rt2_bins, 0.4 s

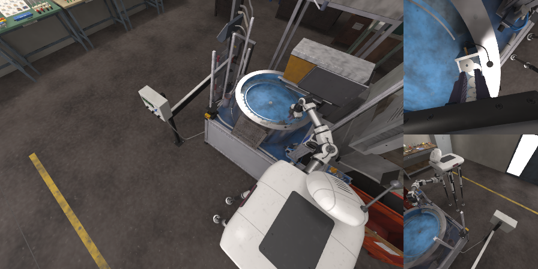R 802 271 197, 2 1 -100, -71 -70 -2, 16. Base. Camera -214 325 1235, 34 33 -88, 68 -73 -1

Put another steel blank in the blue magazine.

0 130 142 99 128 128 130 130 128 128 128
